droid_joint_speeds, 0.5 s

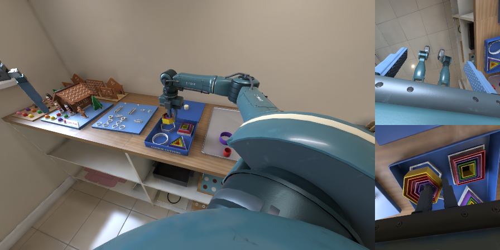R joints 82 57 -84 78 -94 89 -95, 521 -393 81, 0 0 -100, -90 -43 0, 19. L joints 122 12 -104 65 -59 98 -129, 512 57 323, 0 0 -100, 0 -100 0, 110. Torso joints 394. Base. Head -46 40. Camera 89 -61 482, 53 -55 -64, -72 -70 0

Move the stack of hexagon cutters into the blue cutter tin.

[-0.02, -0.04, -0.01, -0.03, -0.01, -0.02, -0.07, 0.84, 0.00, 0.00, 0.00, 0.00, 0.00, 0.00, 0.00, 0.00, 0.000, 0.000, 0.000, 0.000, 0.00, 0.00]
